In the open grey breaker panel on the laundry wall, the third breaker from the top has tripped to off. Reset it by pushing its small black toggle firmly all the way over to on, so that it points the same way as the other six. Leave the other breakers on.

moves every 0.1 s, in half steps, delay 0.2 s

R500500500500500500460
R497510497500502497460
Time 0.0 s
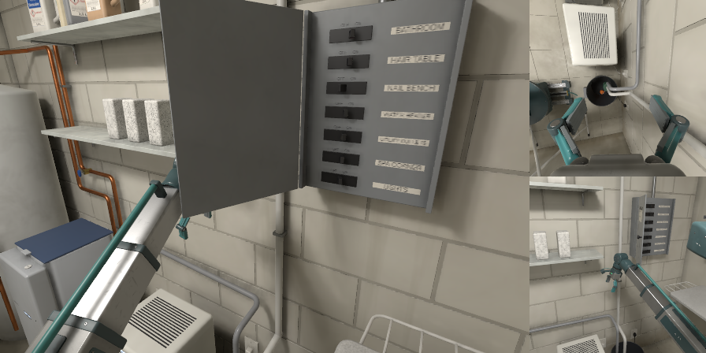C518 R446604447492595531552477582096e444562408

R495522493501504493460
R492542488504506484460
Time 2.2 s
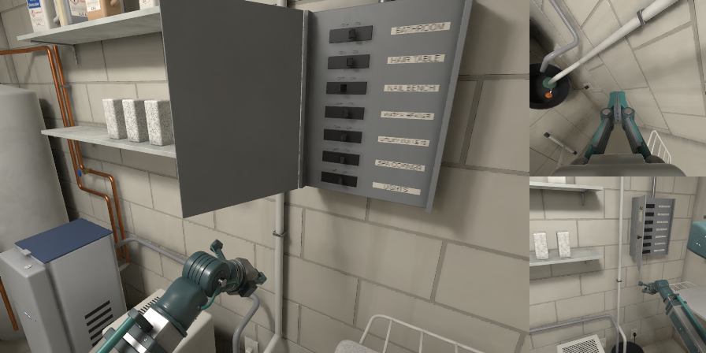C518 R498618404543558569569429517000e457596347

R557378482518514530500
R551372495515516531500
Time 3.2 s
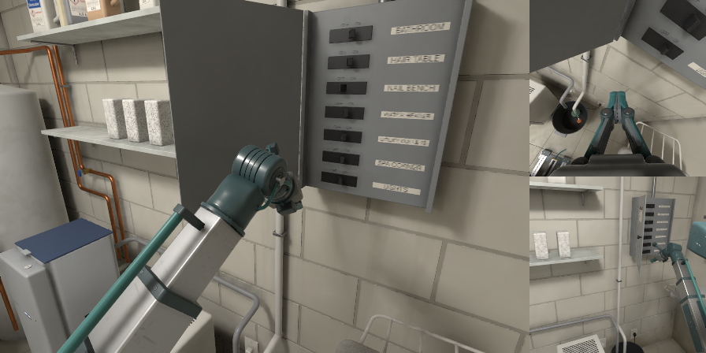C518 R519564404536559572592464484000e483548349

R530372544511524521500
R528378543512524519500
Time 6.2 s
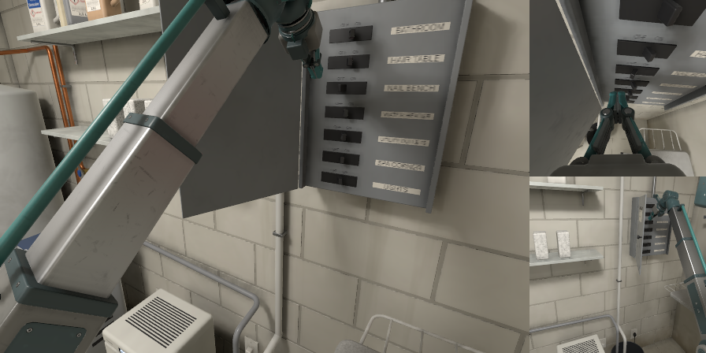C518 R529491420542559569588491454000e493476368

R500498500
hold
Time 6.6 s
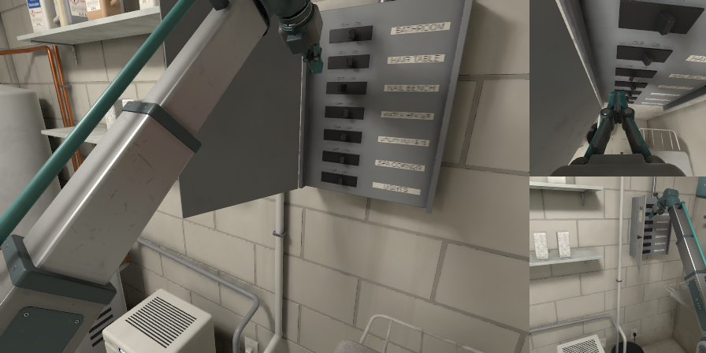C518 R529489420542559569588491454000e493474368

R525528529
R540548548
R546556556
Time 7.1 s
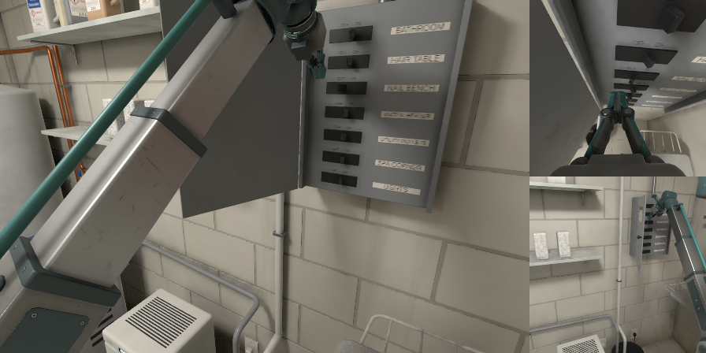C518 R533493424542559569588491454000e496477372

R526524527
R522514515
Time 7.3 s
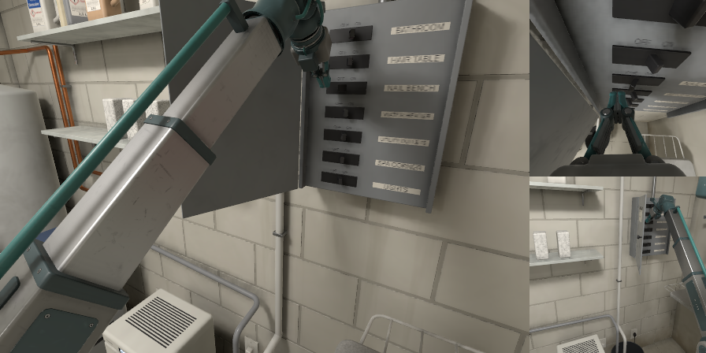C518 R536498429542559569588491454000e500481376

R521506501
R524502492
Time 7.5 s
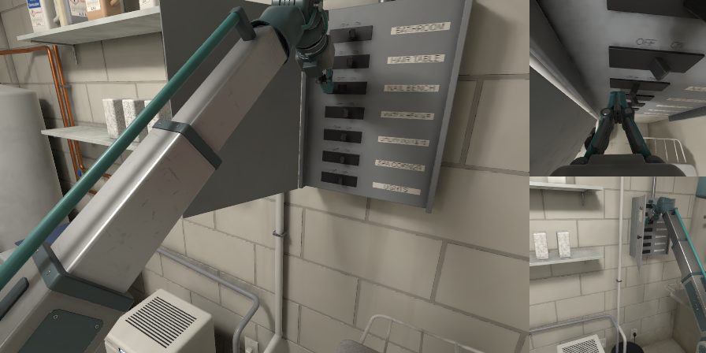C518 R539501432542559569588491454000e502483379

R525502488
R528500485
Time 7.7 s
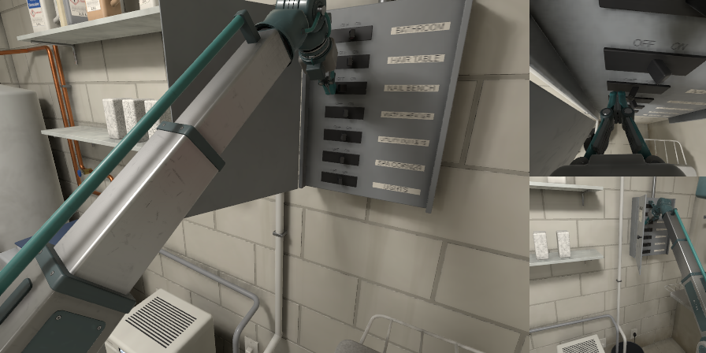C518 R541502432542559569588491454000e504484379

R529502486
R522500488
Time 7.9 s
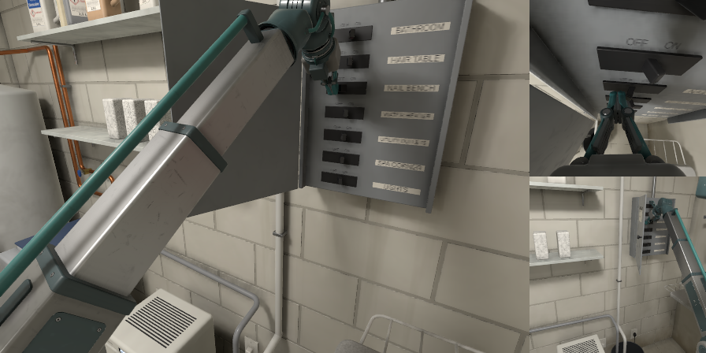C518 R542501431542559569588491454000e505484378

R512500492
hold
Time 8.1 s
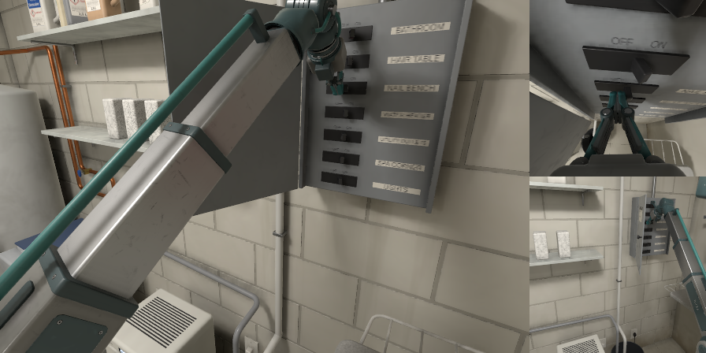C518 R545502430542559569588491454000e507484377

hold
hold
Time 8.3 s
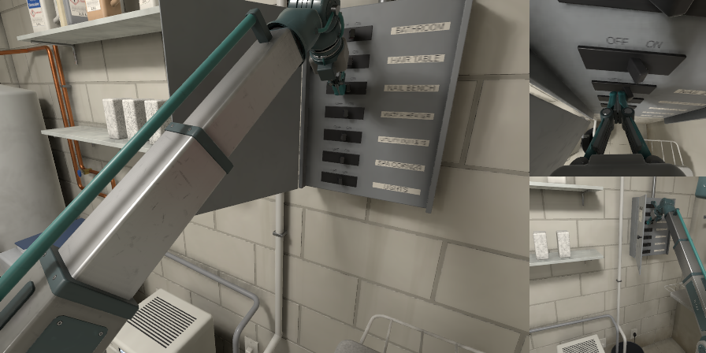C518 R545502430542559569589491455000e508484377

R498494485
R488488472
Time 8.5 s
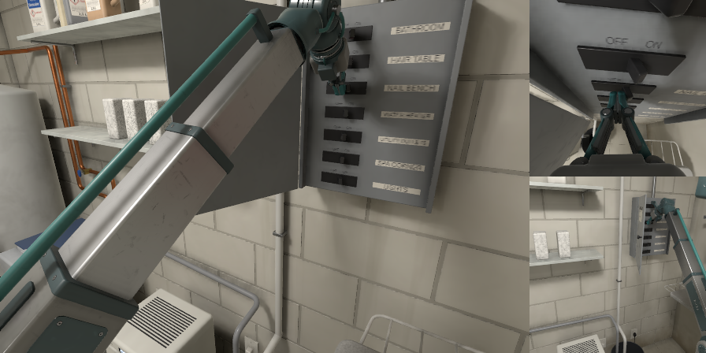C518 R546502430541559569589491455000e509484377

R477480451500504500500
R469474436501504501540
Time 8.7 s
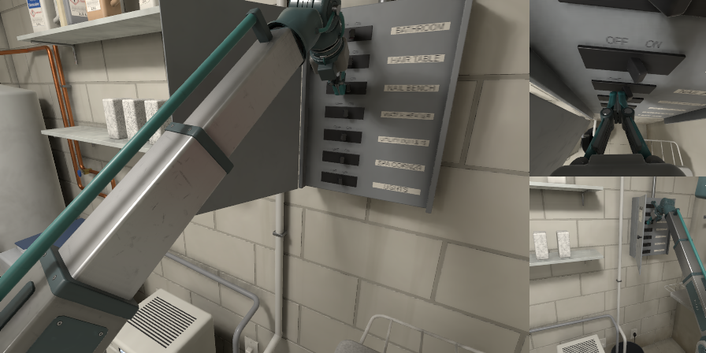C518 R545501429541559569589491455000e508484376

R460468422500504500540
R458468410500506500540
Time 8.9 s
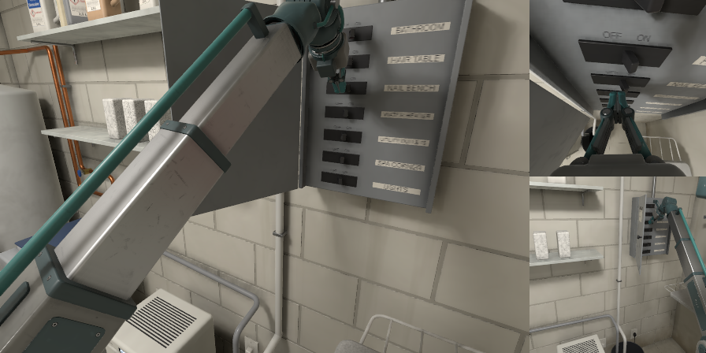C518 R544500424542559569588491454000e507483373

R455476398500506500540
R454494394500506500540
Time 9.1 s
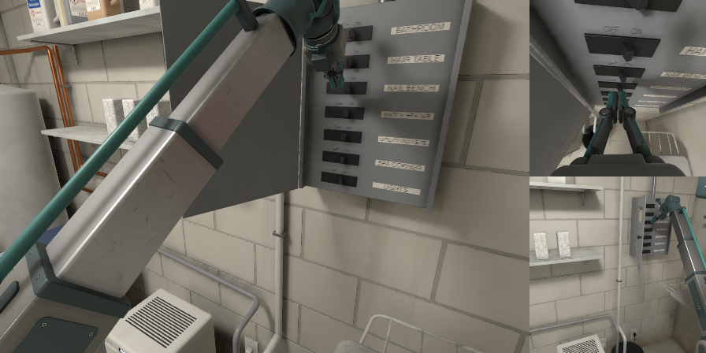C518 R540497418543559568588491453005e503481368

R457528400500506500540
R461558409500506500540
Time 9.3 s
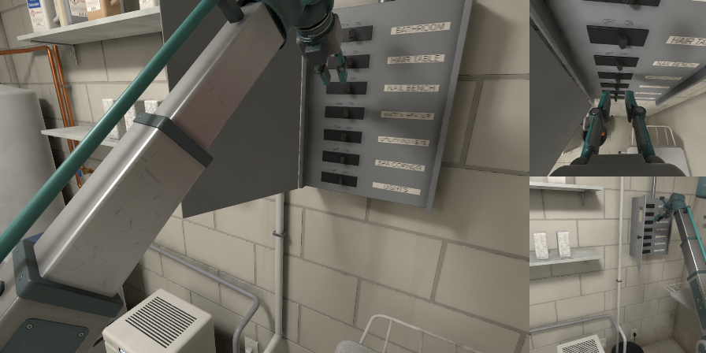C518 R536495409544559568587491451031e499479360

R469566428500506500540
R474558446500504500530
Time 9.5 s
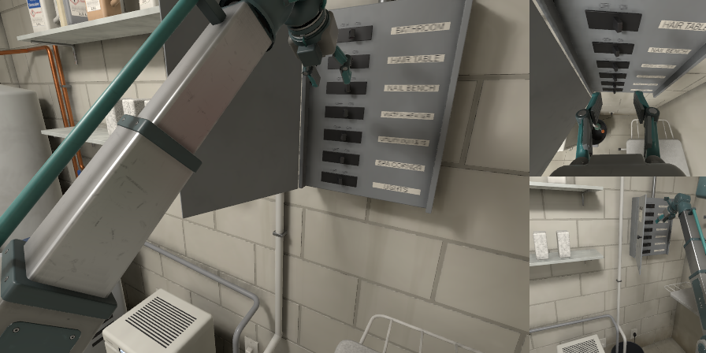C518 R532497400546559567586491449059e494481352

R482540464
R489526476
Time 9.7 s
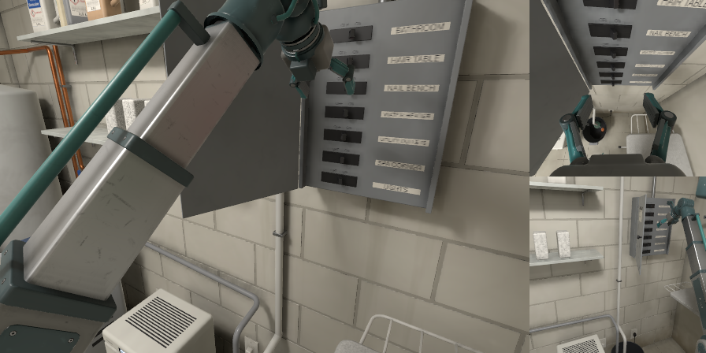C518 R530503394547558566585491448087e491487346

R495514487
hold
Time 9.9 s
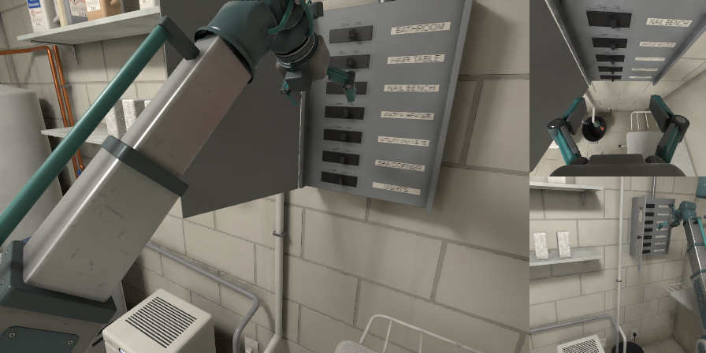C518 R528507390547558566585491448096e488491343

hold
hold
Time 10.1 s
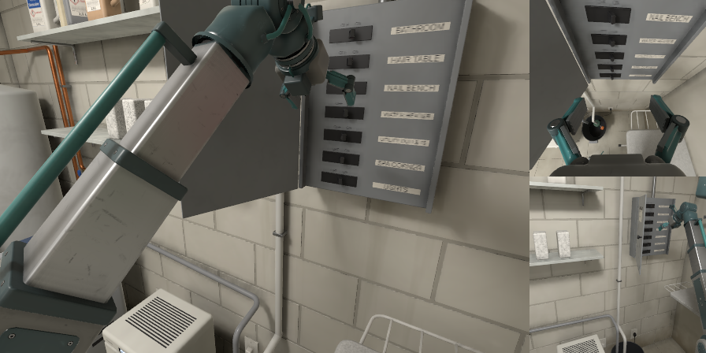C518 R528508389547558566585491448096e488492341

hold
hold
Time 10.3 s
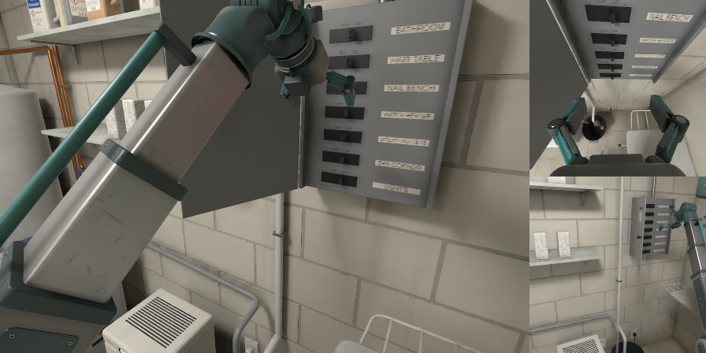C518 R528508389547558566585491448096e488493341

hold
hold
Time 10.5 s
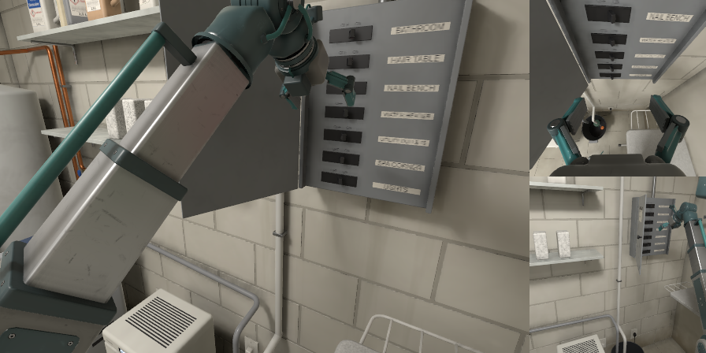C518 R528508389547558566585491448096e488493341

hold
hold
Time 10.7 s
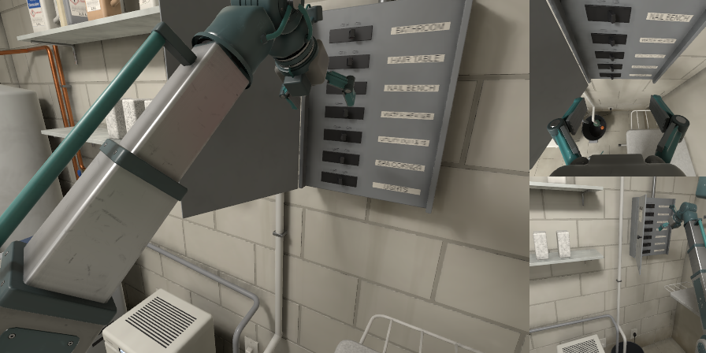C518 R528508389547559566585491448096e488493341

hold
hold
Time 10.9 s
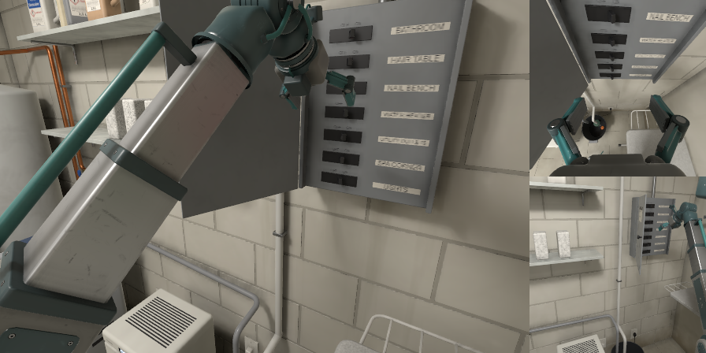C518 R528508389547559566585491448096e488493341

done
